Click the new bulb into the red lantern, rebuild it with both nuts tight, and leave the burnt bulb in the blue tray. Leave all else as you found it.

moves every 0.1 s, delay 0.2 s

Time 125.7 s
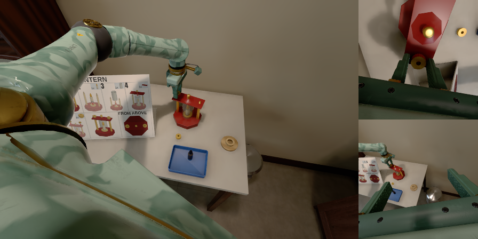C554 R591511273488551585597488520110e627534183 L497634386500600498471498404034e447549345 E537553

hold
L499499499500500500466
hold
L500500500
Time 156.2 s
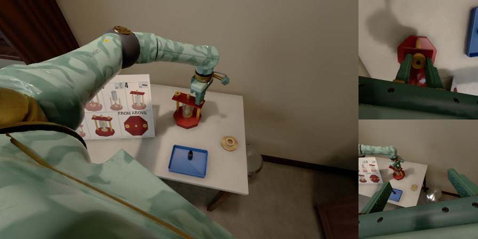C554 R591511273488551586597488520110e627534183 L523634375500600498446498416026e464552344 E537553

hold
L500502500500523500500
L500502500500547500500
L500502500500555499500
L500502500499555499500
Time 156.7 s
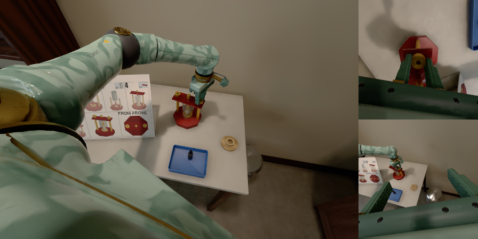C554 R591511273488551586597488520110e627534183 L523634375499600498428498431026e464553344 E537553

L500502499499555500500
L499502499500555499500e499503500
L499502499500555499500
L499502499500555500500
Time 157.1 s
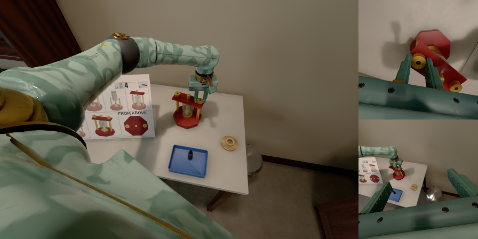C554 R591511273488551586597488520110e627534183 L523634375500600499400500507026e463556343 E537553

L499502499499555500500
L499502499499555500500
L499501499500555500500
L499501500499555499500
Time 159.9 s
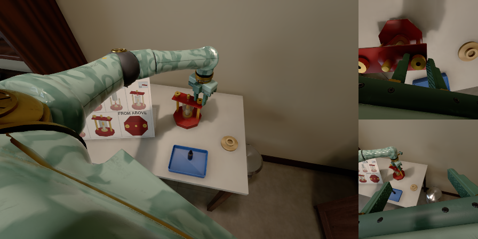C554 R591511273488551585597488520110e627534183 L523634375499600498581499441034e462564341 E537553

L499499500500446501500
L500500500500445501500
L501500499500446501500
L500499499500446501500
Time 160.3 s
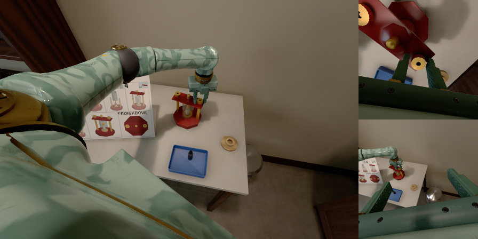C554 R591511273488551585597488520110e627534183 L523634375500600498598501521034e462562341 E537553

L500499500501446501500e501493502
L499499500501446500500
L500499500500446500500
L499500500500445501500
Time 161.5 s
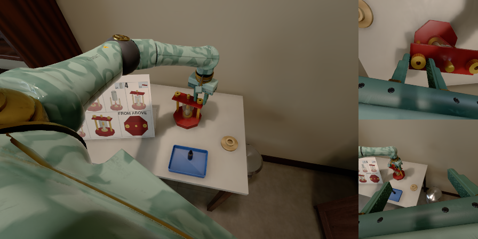C554 R591511273488551585597488520110e627534183 L523634375499600498409500542034e463556343 E537553

L499499500501446500500
L500499500500446500500e503492502
L500499500500446500500
L500499500500449501500
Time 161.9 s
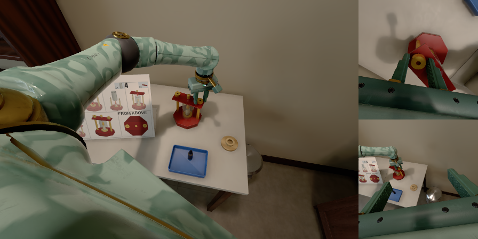C554 R591511273488551585597488520110e627534183 L523634375500600499408499460034e463555343 E537553

L500499499500469500500
L499499500500490500500
hold
L500500500500500500466
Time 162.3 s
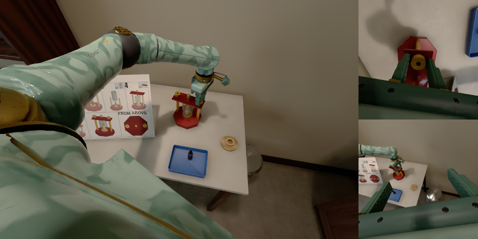C554 R591511273488551585597488520110e627534183 L523634374500600498446499416034e464552344 E537553

hold
hold
hold
hold
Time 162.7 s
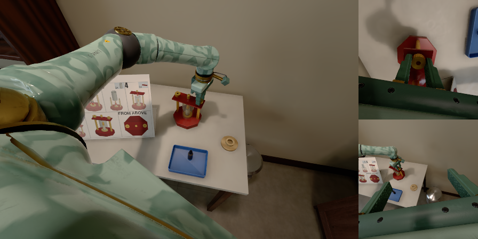C554 R591511273488551586597488520110e627534183 L523634375499600498446498416026e464552344 E537553

hold
L500500500500524500500
L500500500500547499500
L500500500500554499500
L500500500500554500500
L500500500500554499500
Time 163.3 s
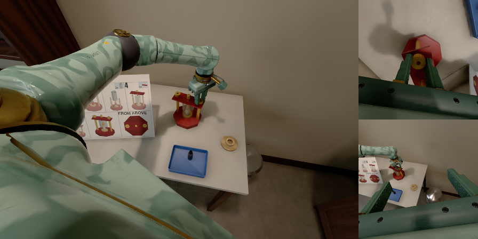C554 R591511273488551585597488520110e627534183 L523634375500600498414499448026e464554343 E537553

L500500500499554499500e499502499
L500500500499554500500
L500500500500555499500
L500500500500555499500
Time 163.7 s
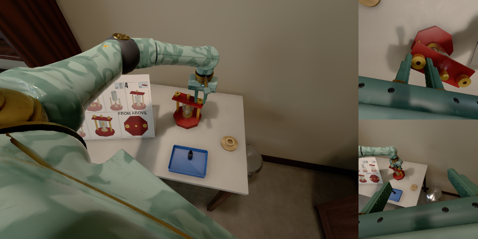C554 R591511273488551586597488520110e627534183 L523634375499600498404500528026e463556343 E537553

L500500500500555499500
L500500500499554499500
L499500500499554499500
L499500500499555499500e499502500
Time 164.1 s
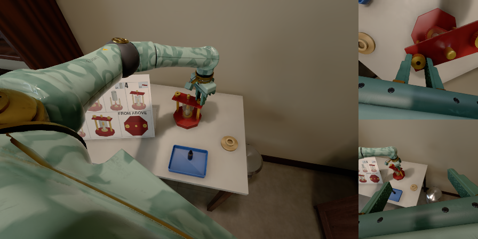C554 R591511273488551585597488520110e627534183 L523634375500600499457501590026e463558342 E537553

L499500500499554500500
L499500500500554500500
L499500500500555500500
L499500500499554499500
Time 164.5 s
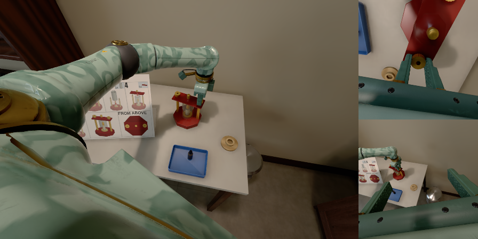C554 R591511273488551585597488520110e627534183 L523634375500600499538501593026e462559342 E537553

L499500500499554499500
L499500500500555500500
L500500500500554500500e501501499
L500500500500554499500
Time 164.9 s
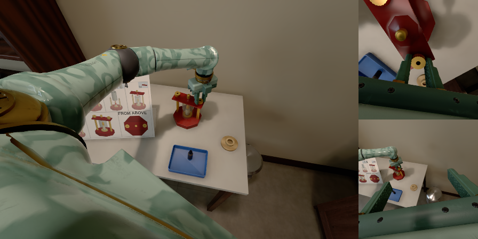C554 R591511273488551585597488520110e627534183 L523634374500600498594501534026e462562341 E537553

L500500500500554499500
L500500500500555499500
L500500500499554499500
L500500500499554499500
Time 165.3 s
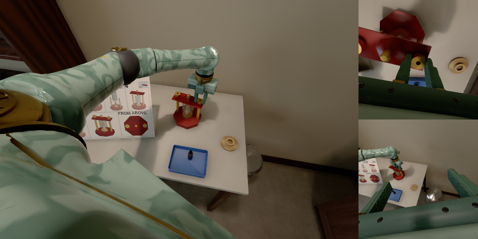C554 R591511273488551585597488520110e627534183 L523634374499600499588500453026e462563341 E537553

L500500500499551499510e499500499
L500500500499532499508
hold
L500500499500501499500
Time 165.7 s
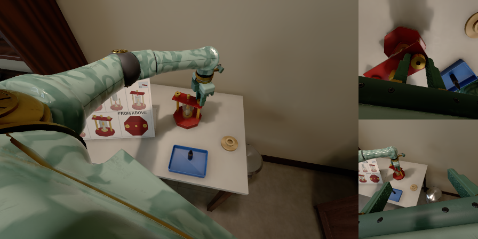C554 R591511273488551586597488520110e627534183 L523634375499600499531499405036e462564340 E537553

L500499499500496499500
L499499500500477500500
L499500500500456501500
L500500500500447501500
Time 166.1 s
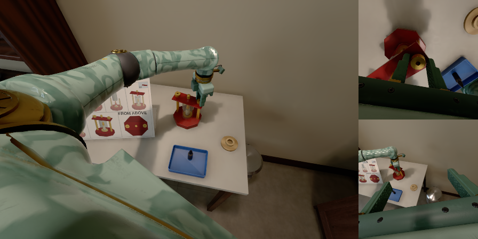C554 R591511273488551585597488520110e627534183 L523634375500600498534498406034e462564340 E537553

L500499500500446500500
L500499500501446501500
L500500500501446501500e501494502
L500500499500445500500
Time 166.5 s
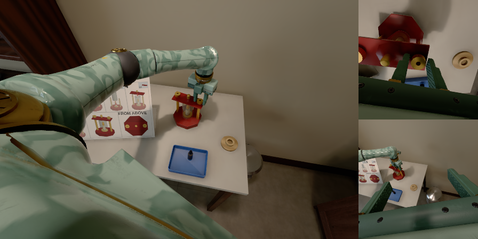C554 R591511273488551585597488520110e627534183 L523634375500600498591499459034e462564341 E537553

L499499499500445500500
L500499500500445501500
L500499500500446501500
L500500499500446501500
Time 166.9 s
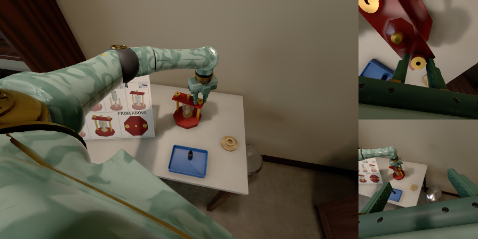C554 R591511273488551585597488520110e627534183 L523634375500600499591501541034e462562341 E537553

L499500499500446501500e500494502
L499499500500446500500
L500499500500445500500
L500500500500445501500
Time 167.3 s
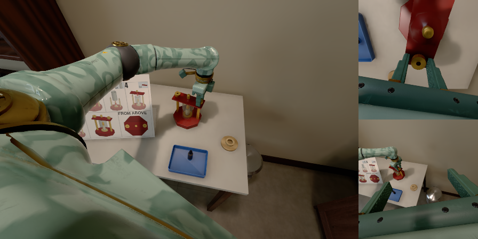C554 R591511273488551585597488520110e627534183 L523634374500600498532502595034e462560342 E537553

L500499500500446501500
L500499500500446500500
L500500500501446500500e502493502
L500500499500446501500
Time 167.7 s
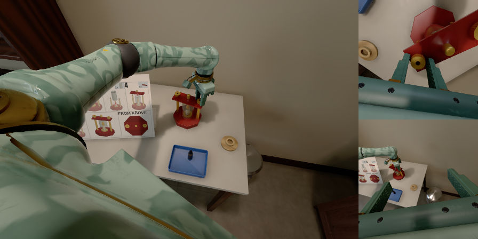C554 R591511273488551585597488520110e627534183 L523634375500600498451501587034e463558342 E537553

L500499499500446500500
L500499500500445500500
L499499500500446501500
L499499500500446501500
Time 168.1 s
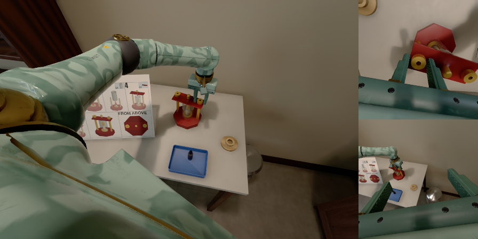C554 R591511273488551586597488520110e627534183 L523634375500600498402500522034e463556343 E537553

L500499500501445500500
L500500499501446500500e501492502
L500500499500450500500
L500499500500469500500
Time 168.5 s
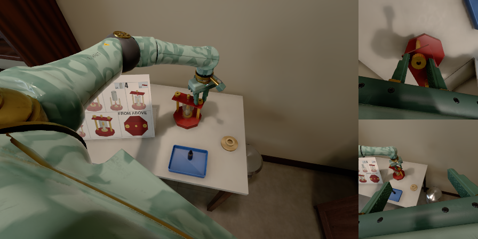C554 R591511273488551585597488520110e627534183 L523634375500600499418499442034e463555343 E537553

L499499500500489500500
hold
L500499500500500500466
hold
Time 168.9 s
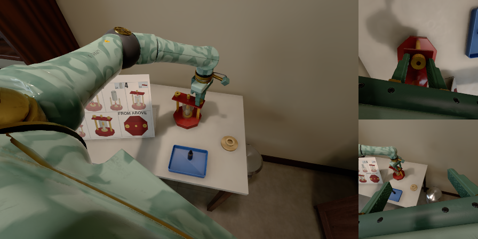C554 R591511273488551585597488520110e627534183 L523634374500600498447498416034e464552344 E537553

hold
hold
L500500500
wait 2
L500500500500524500500
L500500500500547500500
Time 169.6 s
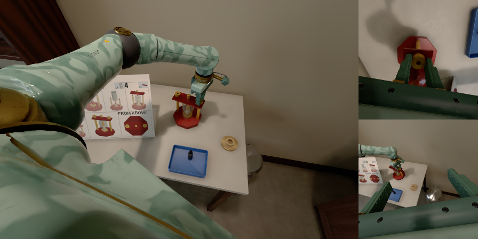C554 R591511273488551586597488520110e627534183 L523634375500600498446498416026e464552344 E537553

L500500500500554499500
L500500500499554499500
L500500500499554499500
L500500499500554499500
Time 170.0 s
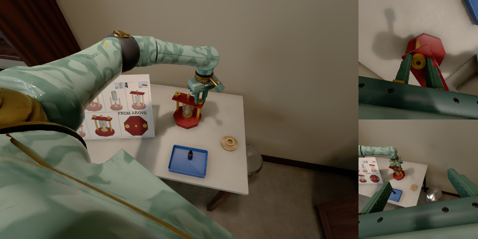C554 R591511273488551585597488520110e627534183 L523634375500600498406499467026e463554343 E537553

L500500499500555499500e500502500
L500500499500555499500
L500500499500554499500
L499500499499554499500
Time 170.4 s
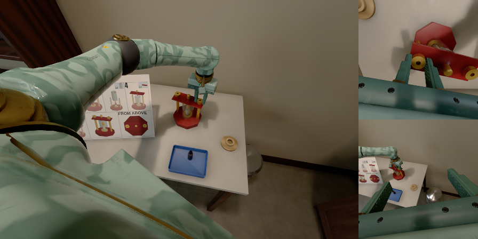C554 R591511273488551585597488520110e627534183 L523634375499600499412500548026e463556343 E537553

L499500500499555499500
L499500500499555500500
L499500500499554500500
L499500500499554499500
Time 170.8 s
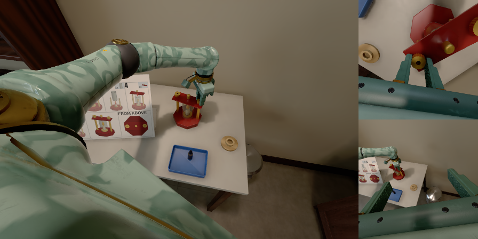C554 R591511273488551585597488520110e627534183 L523634375500600499477501597026e462559342 E537553

L499500500499555499500e499501500
L499500500500555500500
L499500500500554500500
L499500500500554500500
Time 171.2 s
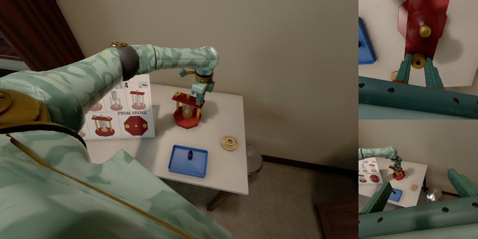C554 R591511273488551586597488520110e627534183 L523634375500600498557501582026e462560342 E537553

L499500500500554500500
L499500500500554499500
L499500500499554499500
L499500500499555499500
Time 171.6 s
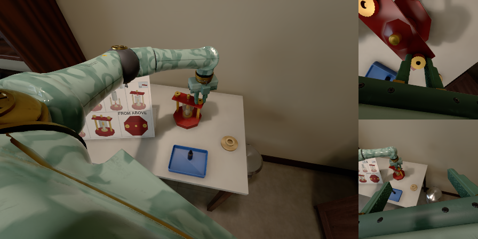C554 R591511273488551586597488520110e627534183 L523634374499600499599501514026e462562341 E537553

L500500500500555499500e499501499
L500500500500554499500
L500500500500555499500
L500500500499551499510
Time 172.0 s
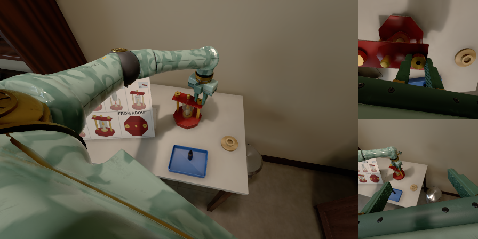C554 R591511273488551586597488520110e627534183 L523634375499600499577500436026e462564341 E537553

L500500500499531499508
hold
hold
L500500499500496500500
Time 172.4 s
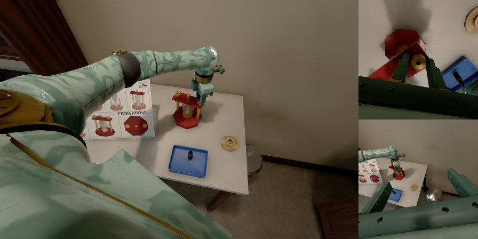C554 R591511273488551585597488520110e627534183 L523635375499600498528499404034e462565340 E537553

L500500499500477500500
L500500500500457500500
L499499500500447500500e500495503
L499499500500445501500
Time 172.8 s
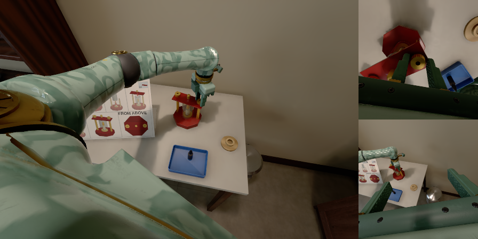C554 R591511273488551585597488520110e627534183 L523635374500600498550499413034e462565340 E537553

L500499500501446501500
L501500500501446501500
L500500500500446501500
L499499499500446500500e500494503
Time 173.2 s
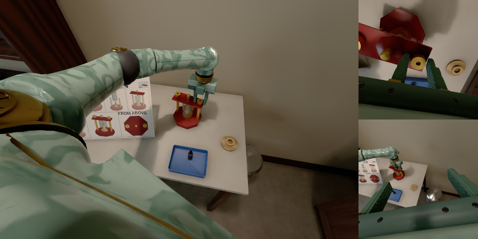C554 R591511273488551585597488520110e627534183 L523635375500600499598500479034e462563341 E537553

L499499499500445500500
L500499500500445501500
L500500500500446501500
L500499500500446500500
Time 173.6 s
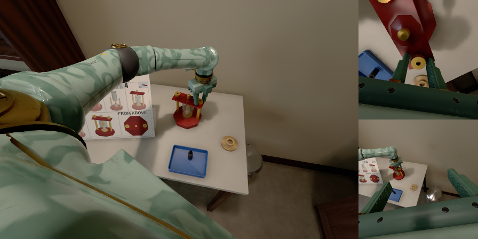C554 R591511273488551585597488520110e627534183 L523635375500600498581501558034e462561341 E537553

L500499500500445500500
L500499499500445501500
L500500499500446501500e502493502
L500500500500446501500
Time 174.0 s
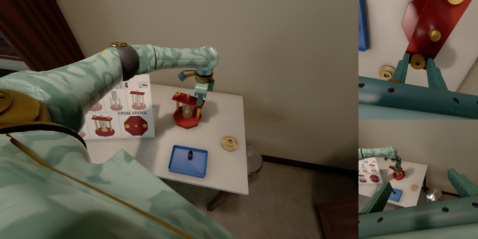C554 R591511273488551585597488520110e627534183 L523635375500600498511502599034e462560342 E537553

L500499500500446501500
L499499500501446500500
L499499499501445500500
L500499500500449500500
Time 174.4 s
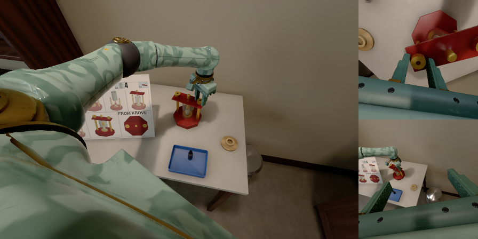C554 R591511273488551585597488520110e627534183 L523635375499600498434501575034e463558342 E537553

L500500500500469500500
L500500500500489500500
hold
L500499499500501500466
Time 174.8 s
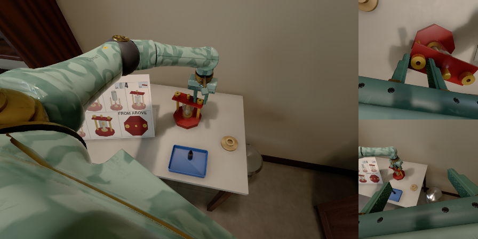C554 R591511273488551585597488520110e627534183 L523635375500600499403500525034e463557343 E537553

hold
L500499500500500500500
hold
L500499500500504500500
L500500500500523500500
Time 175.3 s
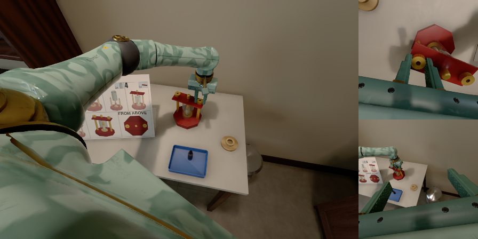C554 R591511273488551585597488520110e627534183 L523635374500600499403500525026e463557343 E537553

L500500500499544500500e501501499
L499500500499553500500
L499500500500554499500
L499500500500554499500
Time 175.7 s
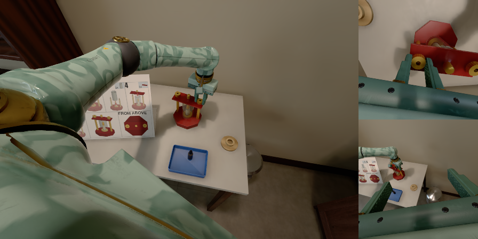C554 R591511273488551586597488520110e627534183 L523635375499600498418500557026e463557343 E537553

L499500500499554499500
L500500500499554499500
L500500500499555499500
L499500500499555500500e500501499
